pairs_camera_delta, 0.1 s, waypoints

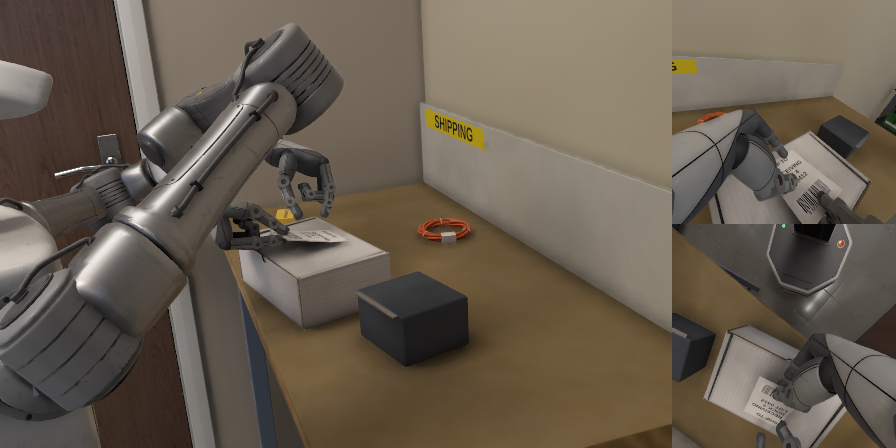R -93 18 1192, 92 20 34, -26 96 13, 0, tips 17 44 134, 18 55 135, 7 48 68, -11 46 61. L -42 -24 1233, 12 92 -38, -99 8 -12, 15, tips 15 -29 134, 16 -73 136, 7 -47 80, -11 -44 71. Base. Camera 506, -9 -94 -32

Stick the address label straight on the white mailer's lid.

R: position x=+0 y=+10 z=+4 rotation rx=-2.8 ry=-1.3 rz=+4.6 thumb thumb_x=+1 thumb_y=+11 thumb_z=-4 index index_x=+1 index_y=-10 index_z=-3 middle middle_x=+0 middle_y=+0 middle_z=+0 ring ring_x=+0 ring_y=-1 ring_z=+0 | L: position x=+6 y=+34 z=-5 rotation rx=-0.1 ry=+0.3 rz=-0.2 grip=-1 thumb thumb_x=+0 thumb_y=+0 thumb_z=+0 index index_x=+0 index_y=+0 index_z=+0 middle middle_x=+0 middle_y=+0 middle_z=+0 ring ring_x=+0 ring_y=+0 ring_z=+0 | base forward=+0 left=+0 turn_left=+0.0
